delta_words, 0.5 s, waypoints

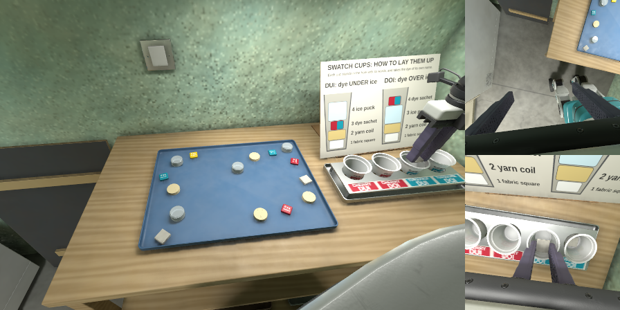R 525 407 431, 0 100 0, 99 0 11, 27. L -373 66 26, 0 100 0, 88 0 47, 128. Base. Head -28 43. Camera 492, 0 68 73, 100 0 0

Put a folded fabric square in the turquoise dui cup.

R down 1 tipaway 0 open 15 L right 0 B500500500 E500500
